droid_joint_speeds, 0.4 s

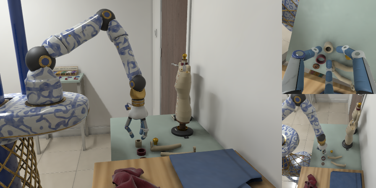R joints -32 57 -32 116 68 29 -52, 453 32 62, 0 0 -100, 100 1 0, 44, tips 0 -30 147, 26 15 147, -26 15 147. Torso joints 591. Base. Camera 331 -967 533, 13 96 -26, 99 -14 -2

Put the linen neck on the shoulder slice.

[0.05, 0.05, 0.06, -0.02, 0.06, -0.05, -0.05, 0.69, 0.000, 0.000, 0.000, 0.000, 0.000, 0.000, 0.000, 0.000, 0.000, 0.000, 0.000, 0.000, 0.000]
